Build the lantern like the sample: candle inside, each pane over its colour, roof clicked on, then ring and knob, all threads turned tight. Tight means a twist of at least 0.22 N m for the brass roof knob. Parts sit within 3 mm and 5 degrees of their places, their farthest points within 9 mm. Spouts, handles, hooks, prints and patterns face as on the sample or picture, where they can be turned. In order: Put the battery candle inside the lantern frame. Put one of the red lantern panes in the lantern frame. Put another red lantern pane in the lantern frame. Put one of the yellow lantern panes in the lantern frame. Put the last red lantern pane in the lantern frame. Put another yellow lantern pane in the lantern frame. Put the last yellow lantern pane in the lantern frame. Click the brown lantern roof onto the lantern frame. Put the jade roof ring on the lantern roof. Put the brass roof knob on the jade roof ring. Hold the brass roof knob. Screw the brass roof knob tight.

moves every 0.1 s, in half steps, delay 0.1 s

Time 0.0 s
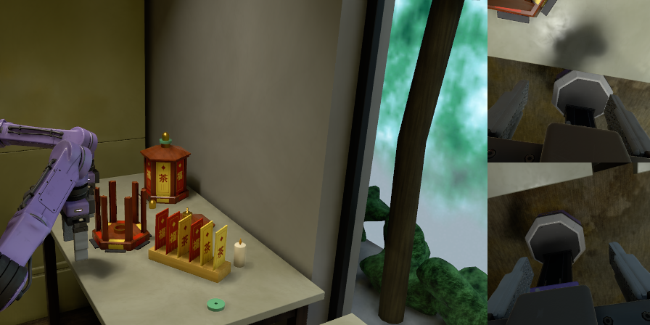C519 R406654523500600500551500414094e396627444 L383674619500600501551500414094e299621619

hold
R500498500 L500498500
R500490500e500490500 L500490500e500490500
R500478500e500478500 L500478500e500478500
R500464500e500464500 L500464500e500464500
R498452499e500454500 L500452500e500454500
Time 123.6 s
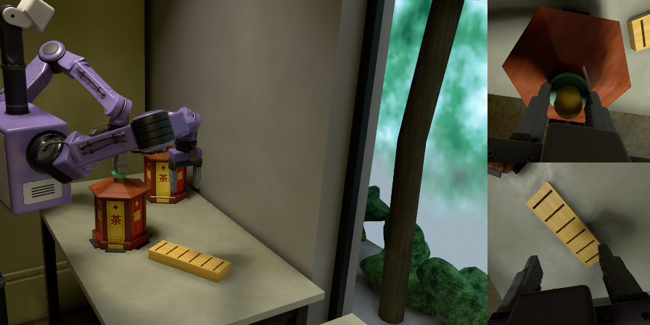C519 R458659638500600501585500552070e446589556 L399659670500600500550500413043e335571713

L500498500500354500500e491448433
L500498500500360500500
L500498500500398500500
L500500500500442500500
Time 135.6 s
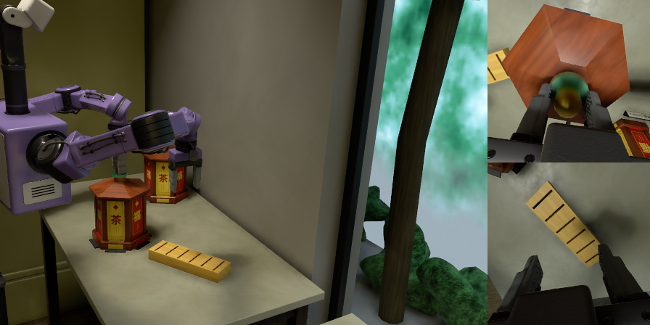C519 R458659638500600501585500552070e446589556 L399659670500600500446500584042e340610729

L500498500499352502500
L500498500499352502500e492440488
L500498500499352502500
L500500500502352501500e490438484
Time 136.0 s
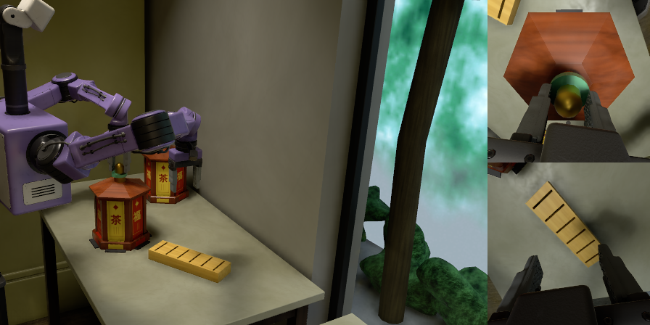C519 R458659638500600501585500552070e446589556 L399659670500600500400500507042e339599728

L500500500502354501500
L500500500502354501500e492440475
L500498500500352500500
L500498500500352500500e489438470
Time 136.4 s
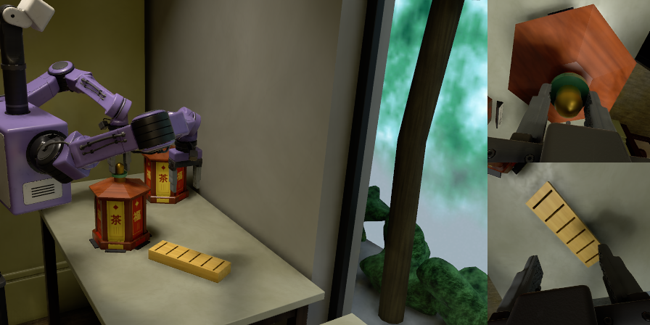C519 R458659638500600501585500552070e446589556 L399659670500600500427500432042e337589725

L500498500500352500500
L500500500500352500500e491440461
L500500500500352500500
L500500500500352500500e490440453
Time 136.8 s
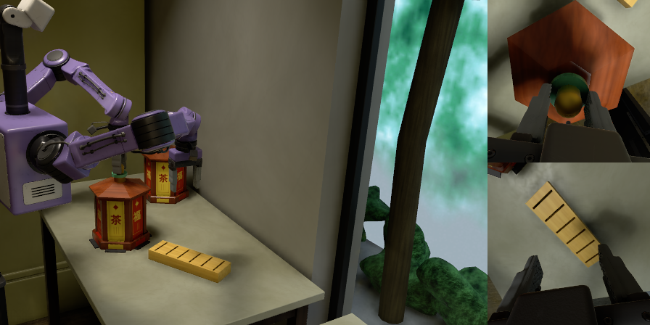C519 R458659638500600501585500552070e446589556 L399659670500600500501500400042e336579719

L500498500500354500500
L500498500500354500500e490442443
L500498500500354500500
L500500500500352500500e492448434
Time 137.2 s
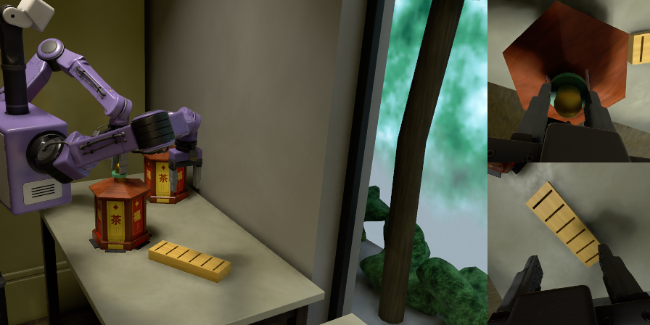C519 R458659638500600501585500552070e446589556 L399659670500600500567500426042e334569710

L500500500500360500500
L500500500500398500500
L500498500500442500500
hold
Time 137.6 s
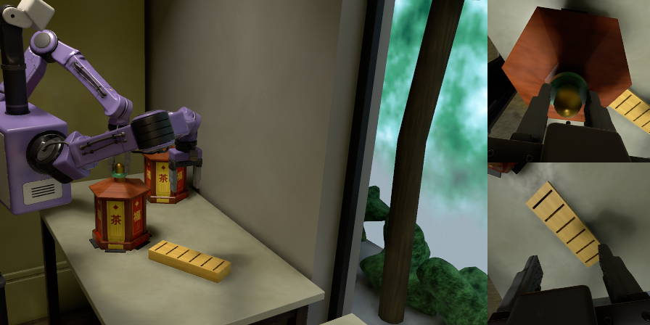C519 R458659638500600501585500552070e446589556 L399659670500600500600500497042e334561699

L499500502500496500478
hold
hold
hold
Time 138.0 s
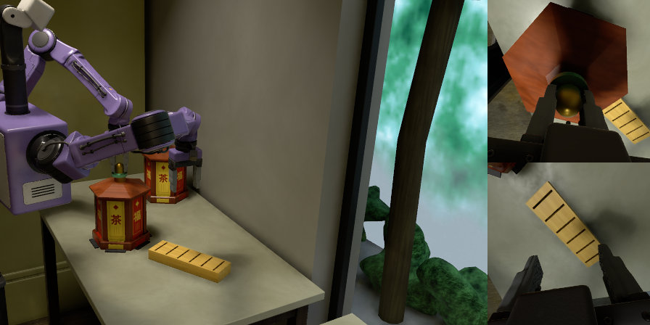C519 R458659638500600501585500552070e446589556 L399659670500600500599500513030e333560698

L500500500500500500500
hold
hold
L500500500500546500500e501516530
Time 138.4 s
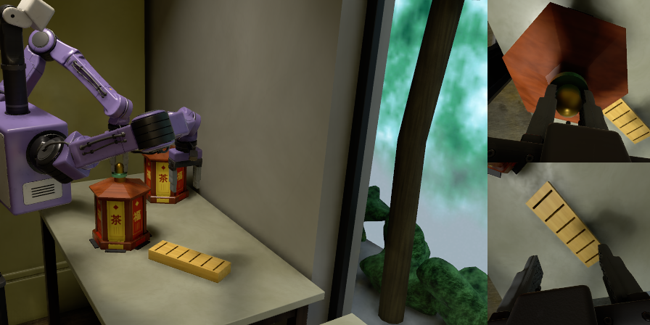C519 R458659638500600501585500552070e446589556 L399659670500600500599500513030e333560698

L500500500500590500500
L500500500498628499500e505548572
L500500500498642499500
L500500500498646499500e508562574
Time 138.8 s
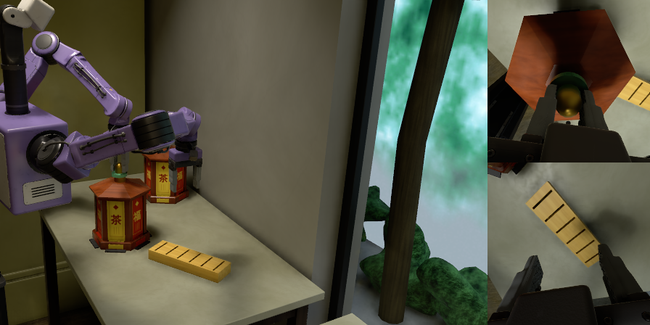C519 R458659638500600501585500552070e446589556 L399659670500600501594500466030e334563703

L500500500498646499500
L500500500498646499500e509568565
L500500500497644500500
L500500500497646500500e509568552
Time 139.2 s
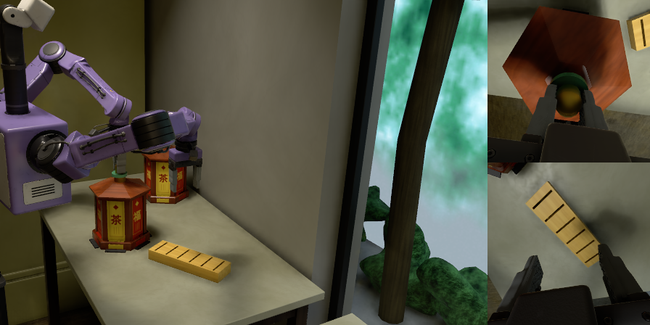C519 R458659638500600501585500552070e446589556 L399659670500600501540501408030e335573714

L500500500497646500500e509568546
L500500500497646500500
L500500500497646500500e508568538
L500500500497644500500e509570533
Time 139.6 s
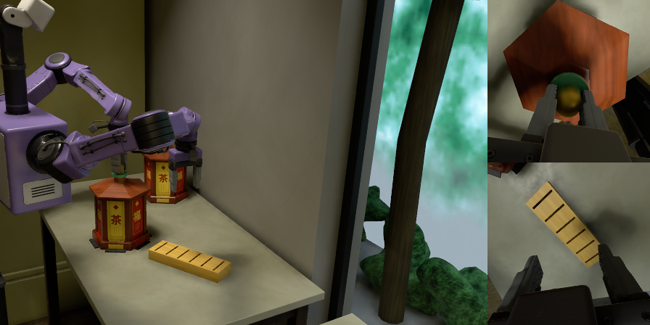C519 R458659638500600501585500552070e446589556 L399659670500600501461501408030e337583722

L500500500497646500500
L500500500497646500500e508568525
L500500500499646502500e509566520
L499500502499646502500
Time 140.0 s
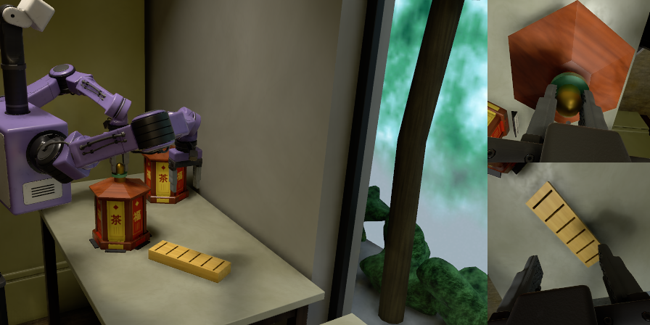C519 R458659638500600501585500552070e446589556 L399659670500600500406500465030e338593726

L499500502499646502500e510564513
L499500502499646502500
L499500502500646500500e508566509
L499500502500646500500
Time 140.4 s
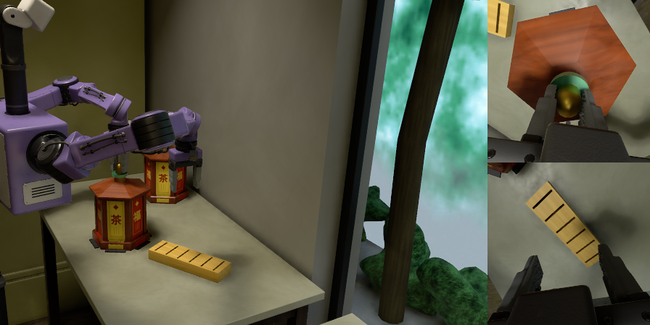C519 R458659638500600501585500552070e446589556 L399659670500600500410500544030e339604729

L499500502500646500500e513570500
L499500502500646500500
L499500502500642500500e512566495
L499500502500624500500
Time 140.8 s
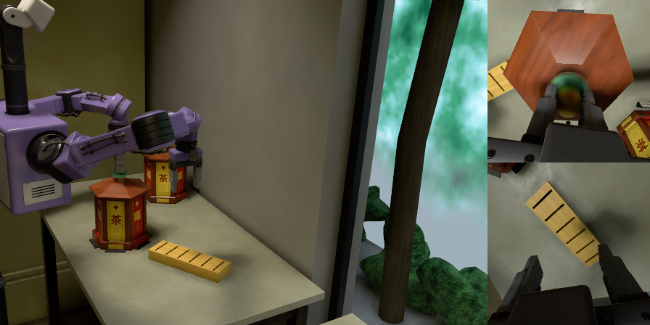C519 R458659638500600501585500552070e446589556 L399659670500600500471500596030e341614729

L499500502500598500500
L499498502500562500500
hold
hold
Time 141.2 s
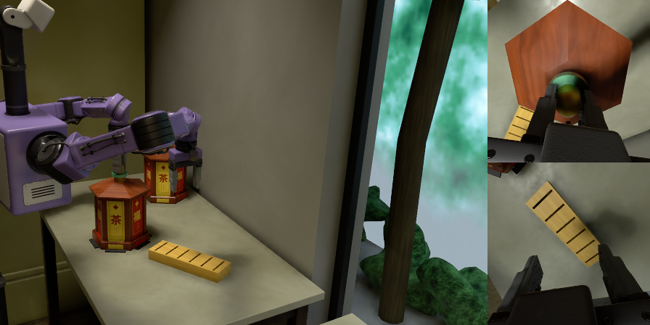C519 R458659638500600501585500552070e446589556 L399659670500600500521500598030e342621729

hold
hold
L499500502500506500513
hold
hold
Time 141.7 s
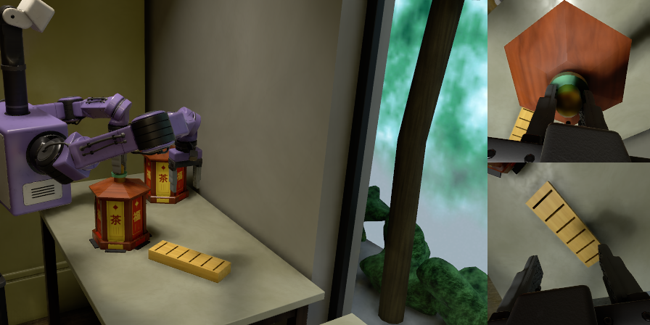C519 R458659638500600501585500552070e446589556 L399659670500600500523500597039e342622729

hold
L498496499
L498484499
L499466502500498500500
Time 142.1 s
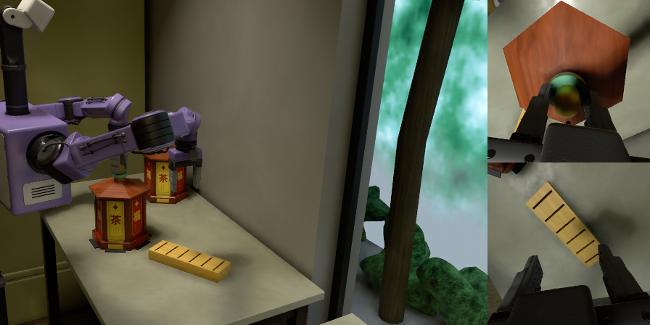C519 R458659638500600501585500552070e446589556 L399659670500600500525500597043e342622729

L490442510500490500500e488456508
Re500498500 L475426521500480500500e474442515
L452432539500468500500
L433446556500462500540
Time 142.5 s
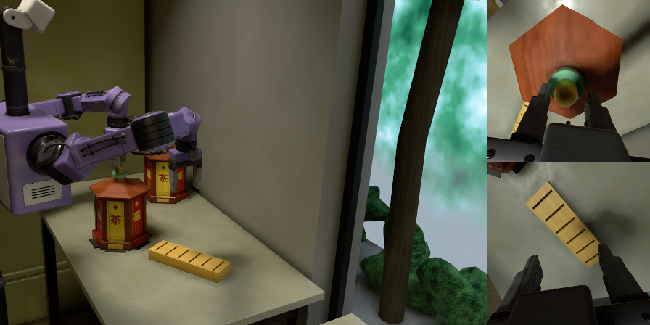C519 R458660638500600501585500552070e446590556 L398651671500600500521500598043e341616730

L419466570499458502540
L412476575499456502533e386476543
L412480575499456502500
L416484570500458500500
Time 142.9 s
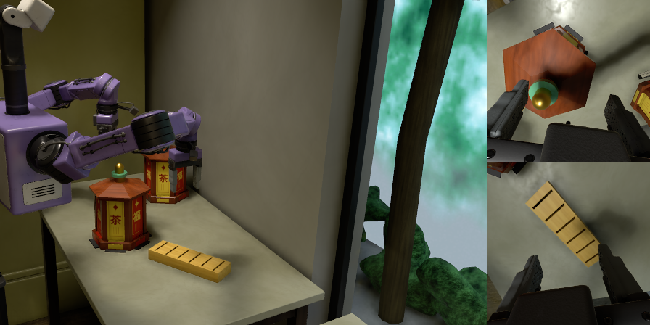C519 R458659638500600501585500552070e446589556 L386644681500600500500500600094e326609736

L430486559502466501500
L447490542502474501500
L468494526500484503500
hold
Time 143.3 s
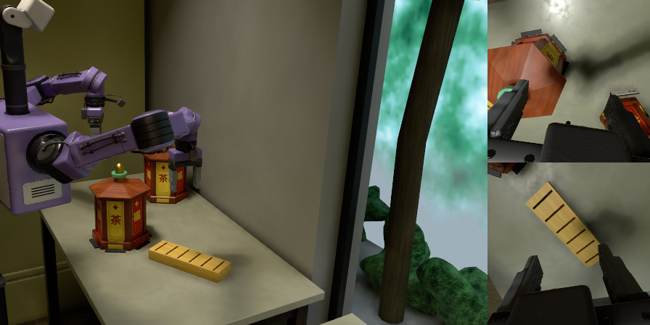C519 R458659638500600501585500552070e446589556 L374641691501600500479500598094e309607740

hold
hold
hold
hold
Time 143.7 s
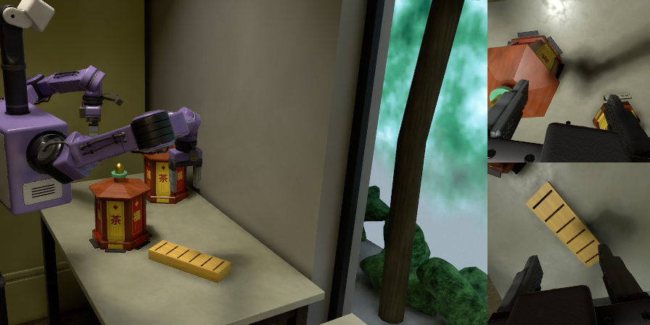C519 R458659638500600501585500552070e446589556 L373641692500600500476500597094e306606740

hold
hold
hold
hold
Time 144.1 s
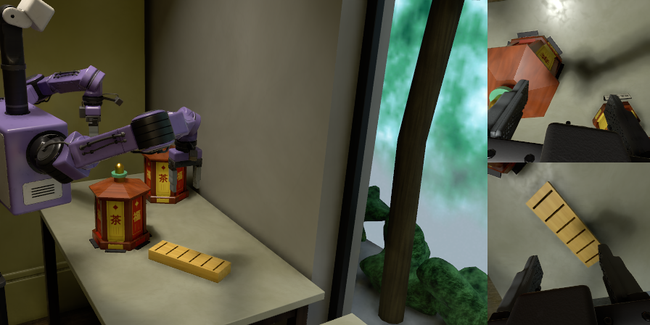C519 R458659638500600501585500552070e446589556 L372641692500600500476500597094e306606740

hold
hold
hold
hold
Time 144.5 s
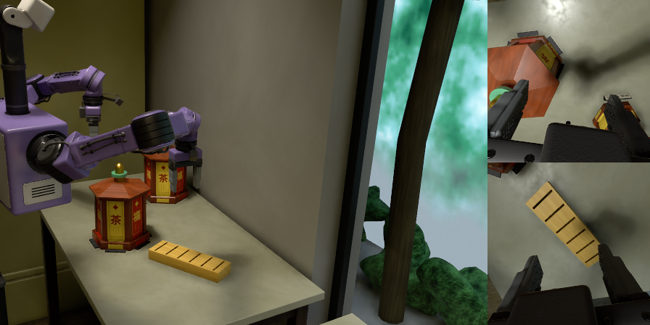C519 R458659638500600501585500552070e446589556 L373641692500600500476500597094e306606740

done
